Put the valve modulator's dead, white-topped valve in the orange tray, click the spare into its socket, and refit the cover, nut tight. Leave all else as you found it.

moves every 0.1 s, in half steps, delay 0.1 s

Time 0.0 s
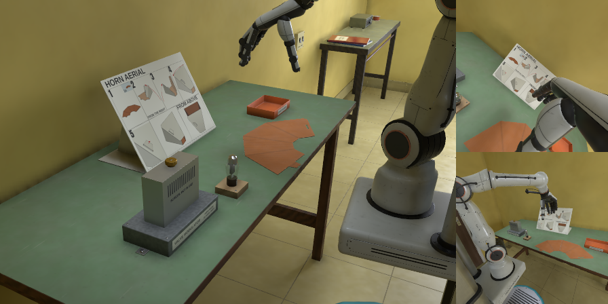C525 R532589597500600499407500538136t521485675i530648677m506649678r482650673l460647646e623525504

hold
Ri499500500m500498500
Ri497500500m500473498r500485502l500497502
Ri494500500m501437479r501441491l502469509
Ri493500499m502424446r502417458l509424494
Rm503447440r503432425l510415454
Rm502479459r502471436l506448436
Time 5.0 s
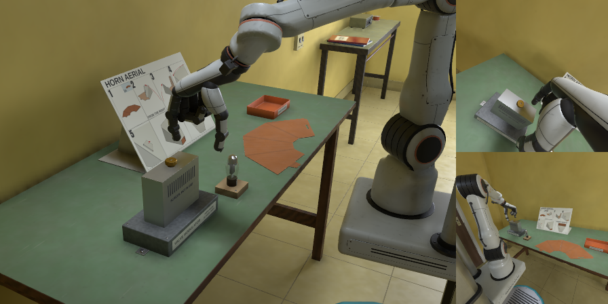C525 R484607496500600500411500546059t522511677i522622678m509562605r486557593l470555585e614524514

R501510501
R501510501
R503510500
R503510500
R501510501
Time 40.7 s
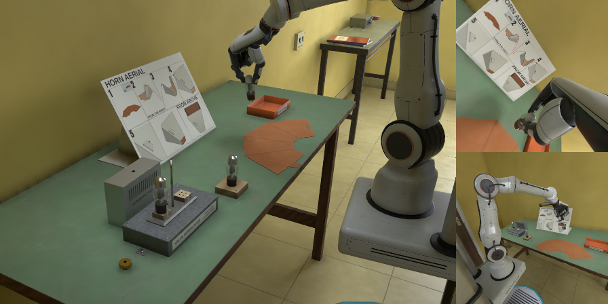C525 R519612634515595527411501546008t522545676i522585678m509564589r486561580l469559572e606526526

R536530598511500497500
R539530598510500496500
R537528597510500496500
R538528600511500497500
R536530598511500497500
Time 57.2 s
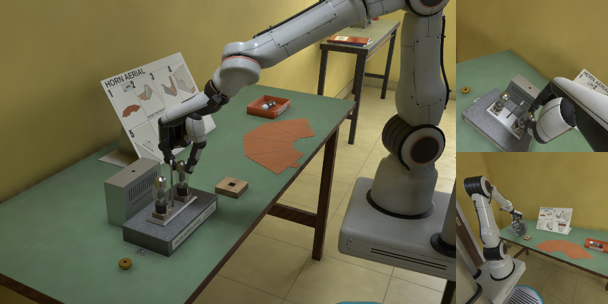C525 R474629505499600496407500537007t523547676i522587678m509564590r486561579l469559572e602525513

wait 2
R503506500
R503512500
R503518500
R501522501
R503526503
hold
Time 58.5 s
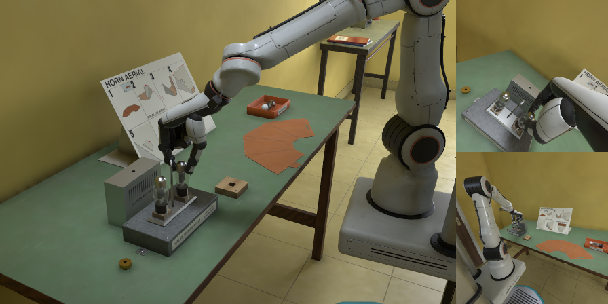C525 R474629505499600496407500537007t523547676i522587678m509564590r486561579l469559572e602525513

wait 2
Rt502531489i505470488
R500494500t501511497i502489497
R501496501t500499500i500501500
Rt500499500
R503496500t500499500i500502500
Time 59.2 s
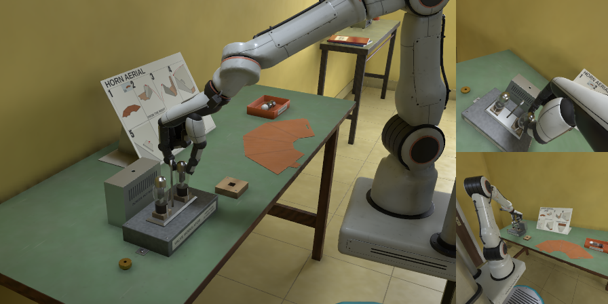C525 R474629505499600496407500537010t523544677i522589678m509564590r486561579l469559572e602525513

R503494500t500499500i500502500
R501486501t500494500i500505500m500499502r500499502l500499502
R501476501t499489500i499511500m500499507
R503460503t499485500i499515500m500499506r500497508l501497507
R501444501t499484500i499517500m500499510r500498506l501498505
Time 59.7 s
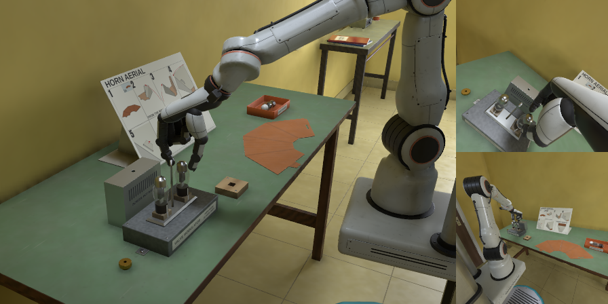C525 R474625505499600496407500537023t522535677i522598678m509562594r486560582l468558574e604525513

R490428504501502499500t500483500i500517500m499500508l502497505
R473424505t500486500i500513500m499500507r500498505l501498504
R438448507501506499500i500507500m500500504
R405482512503510497500r500499504l501500502
R390508514504510498500r500500503l501501502
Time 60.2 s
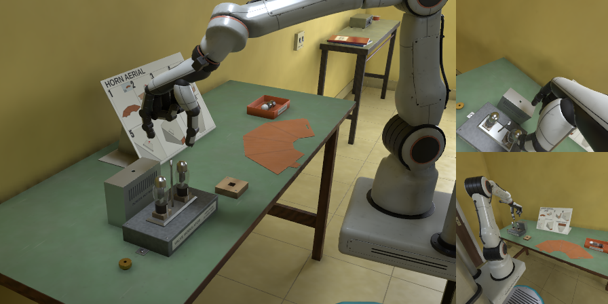C525 R464609506499600497408501540055t522514677i521619678m509562605r486556591l470554582e601526513

R396520514503510500500r500501502
R424546510503508503500l500501502
R453570508503504503500r500501501
R480566503
R496544502
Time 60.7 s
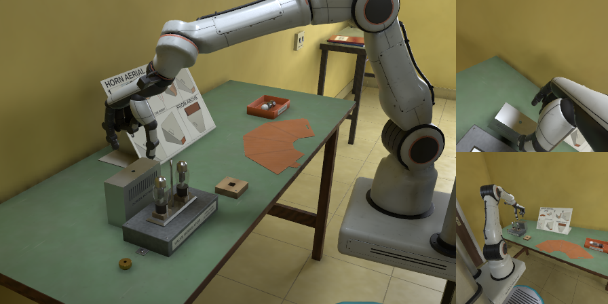C525 R443621509502600500411502546055t522514677i521619678m509562605r486557594l470555585e576534510

R504520501
hold
R503498500
hold
hold
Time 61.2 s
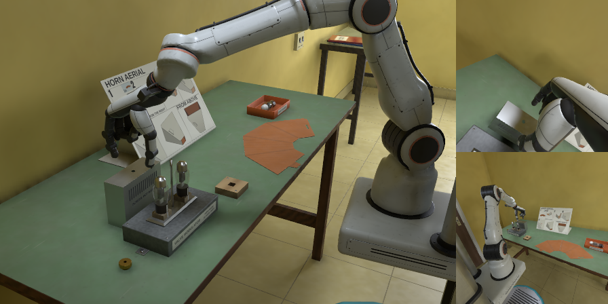C525 R443625509500600500411500546055t522514677i521619678m509562605r486557594l470555585e575534510

hold
R506512503
R507528501
R504540501
R503540500
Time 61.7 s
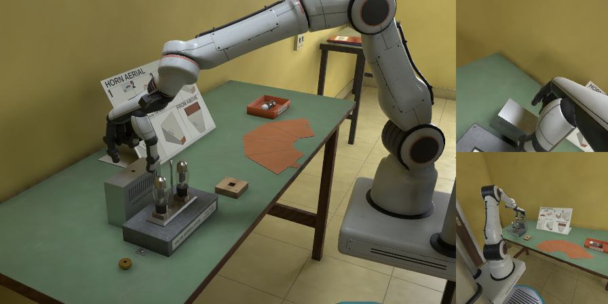C525 R443630509500600500411500546055t522514677i521619678m509562605r486557594l470555585e574535510

R504534501
R504524501
R503512503
hold
hold
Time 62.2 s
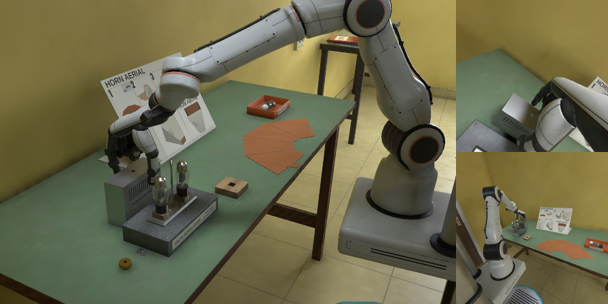C525 R443637509500600500411500546055t522514677i521619678m509562605r486557594l470555585e572536510

R503496500
hold
hold
R503496500
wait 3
Rt500506500i500495500
Rt500511500i500489500
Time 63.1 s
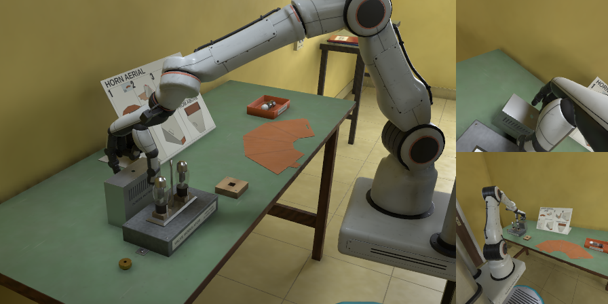C525 R443637509500600500411500546055t522514677i521619678m509562605r486557594l470555585e572536510

Rt499512500i500488500
Rt499510500i500488500
Rt500509500i500489500
Rt500508500i500494500
Rt501503499i501494499m500500499r500500499l500500499
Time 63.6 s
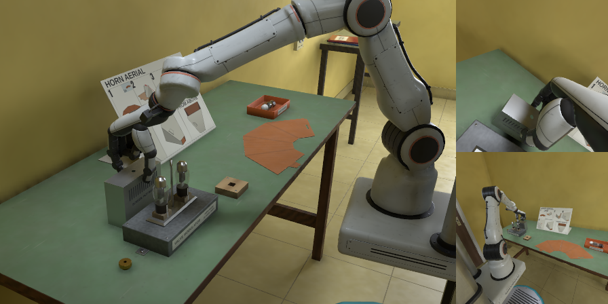C525 R443637509500600500411500546033t521529677i521604679m509561605r486557594l470555585e572536510

Rt501511497i502485496m500500496r500500496l500500497
Rt502520495i503476494m500499495l501501496
Rt502523495m500500495r500500496l501501496
R504494501t502526495i503476495m500500495r500500496l501501496
R504488501t502525495m500500496r500500496
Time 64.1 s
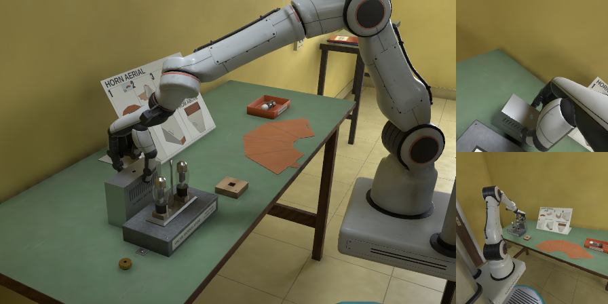C525 R443637509500600500411500546031t521529676i522601678m509561599r486557589l470556580e572536510

R501482501i503476494m500500496r500501496l500501497
R501478501m500500496r500501496l500501497
R501466501m500500496r500501496l500501497
R501448501m500501496r499501496l500501497
R501426501
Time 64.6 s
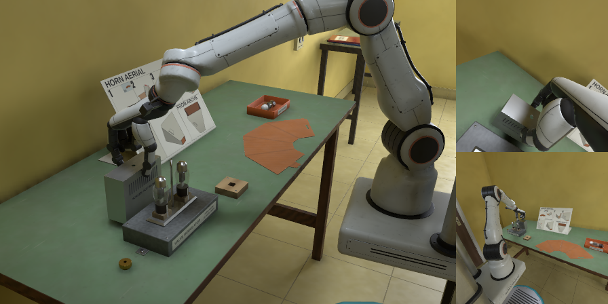C525 R443631509500600500411500546031t521529676i522601678m509561593r486558583l470558575e573535510

R503410500m500502498r499502498l500501498
R504400501
R504396501
R503396503m500501499r500502499
R503396500
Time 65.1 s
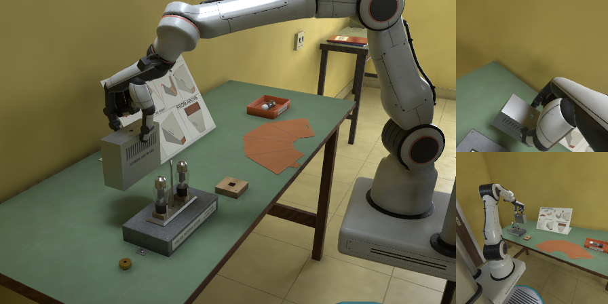C525 R443607509500600500411500546032t521529676i522601678m509564590r485560580l469559573e578533510

R513400495
R529406487
R550424476
R571452463
R584480456
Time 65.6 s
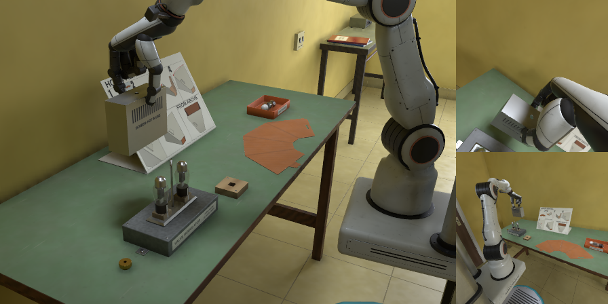C525 R451584505500600500411500546032t521529676i522601678m509564589r486561580l469559572e584530510

R590496456
R574522463
R546558478
R520582491
R507584498
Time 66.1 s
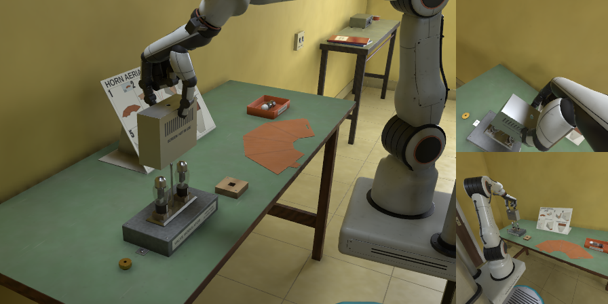C525 R468591495499600500411499546032t521529676i522601678m509564589r486561580l469559572e601526511

R504574501
R503570503
R503570503
R503570503
R504558501
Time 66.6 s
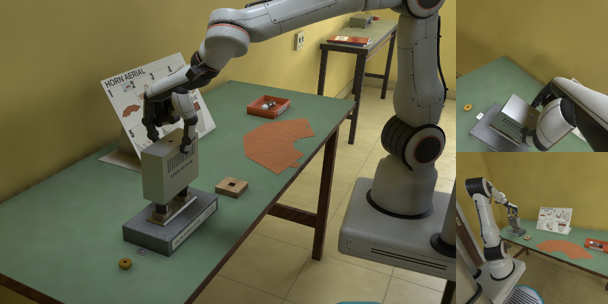C525 R468612495501600500411501546032t521529676i522601678m509564589r486561580l469559572e599526511

R504540501
R501518501
hold
hold
hold
